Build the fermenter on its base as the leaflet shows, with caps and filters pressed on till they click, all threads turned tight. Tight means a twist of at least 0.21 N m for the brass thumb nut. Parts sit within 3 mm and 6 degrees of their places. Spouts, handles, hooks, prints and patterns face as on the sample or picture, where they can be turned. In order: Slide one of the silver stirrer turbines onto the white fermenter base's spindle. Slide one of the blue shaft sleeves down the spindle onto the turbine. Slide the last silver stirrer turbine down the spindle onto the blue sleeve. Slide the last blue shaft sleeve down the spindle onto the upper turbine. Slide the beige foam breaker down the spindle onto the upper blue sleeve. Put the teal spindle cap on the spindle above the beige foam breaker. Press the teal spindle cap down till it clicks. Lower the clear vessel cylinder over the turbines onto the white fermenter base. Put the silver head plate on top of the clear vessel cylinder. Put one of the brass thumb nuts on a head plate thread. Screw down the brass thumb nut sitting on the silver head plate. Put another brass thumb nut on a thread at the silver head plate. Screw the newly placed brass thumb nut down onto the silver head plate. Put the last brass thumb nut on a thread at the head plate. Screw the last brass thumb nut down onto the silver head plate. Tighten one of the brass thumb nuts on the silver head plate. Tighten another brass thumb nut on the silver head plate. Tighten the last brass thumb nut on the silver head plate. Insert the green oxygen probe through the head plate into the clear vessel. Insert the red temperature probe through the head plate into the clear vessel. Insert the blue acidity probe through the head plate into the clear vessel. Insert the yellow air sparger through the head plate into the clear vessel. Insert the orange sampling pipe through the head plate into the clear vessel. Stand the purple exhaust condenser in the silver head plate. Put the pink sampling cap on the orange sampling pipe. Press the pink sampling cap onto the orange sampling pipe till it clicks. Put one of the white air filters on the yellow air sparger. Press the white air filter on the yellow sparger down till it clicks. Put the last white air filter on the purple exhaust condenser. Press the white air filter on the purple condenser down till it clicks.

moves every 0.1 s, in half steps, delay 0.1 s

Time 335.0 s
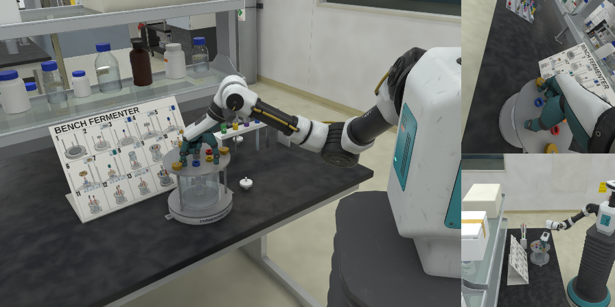C529 R473636485500600500400500491051t515500624i515589626m506544574r490540566l478540559e569619472

R499496475i501506499
R493498476
R488498479i501506499
R483498484i501507499
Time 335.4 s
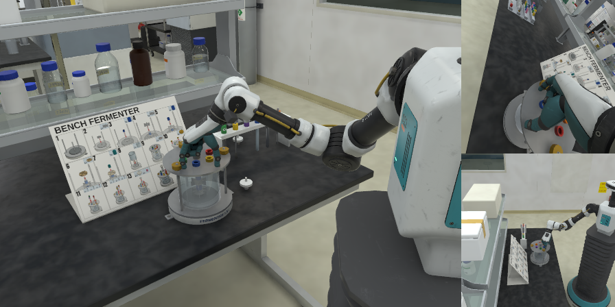C529 R473635481500600500400500491052t515500624i515590625m506544574r490540566l478540559e567621469

R481498488
R481498495i500508499
R481498500i499507499
R482496509i498506499
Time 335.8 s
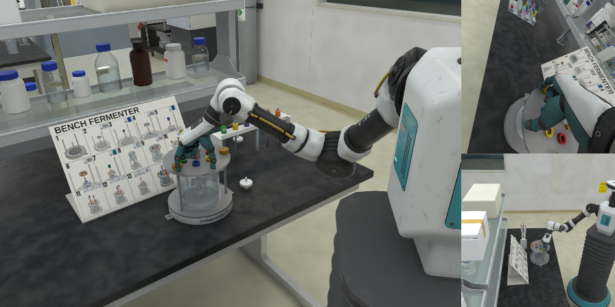C529 R470636479500600499400500491053t515500624i517593625m506544574r490540566l478540559e563622466

R484496512
R488498519i497503500
R492498521i497500500
R498498524i497497500
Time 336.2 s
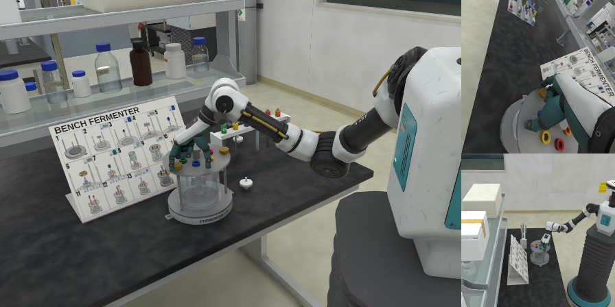C529 R467636482500600499401500490057t515500624i516601625m506544574r490540566l478540559e559621466

R504496521i497494501
R507496515i497492501
Ri498490502
R505496501i499488502
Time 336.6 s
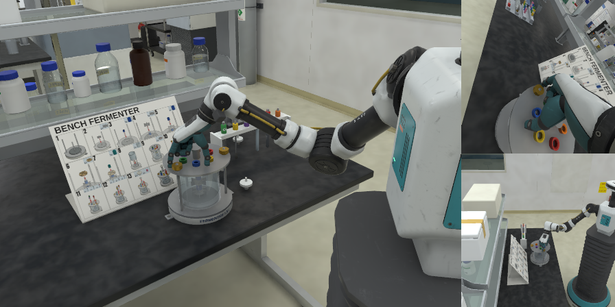C529 R466636485500600499400500490057t515500624i514601624m506544574r490540566l478540559e560620468

Ri500487502
Ri501486502
R508496502i502486502
R512496509i502485502
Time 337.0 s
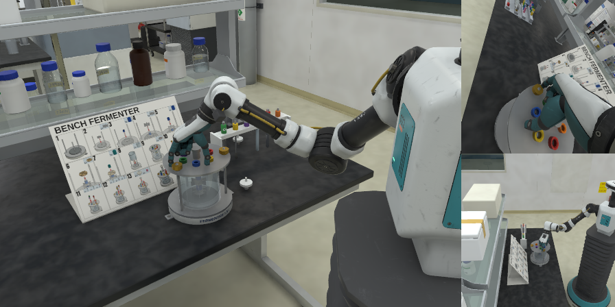C529 R466636485500600499400500491056t515500624i513599624m506544574r490540566l478540559e560620468

R519496512i502484502
R522498510i502483502
R525498503i503483502
R523498495
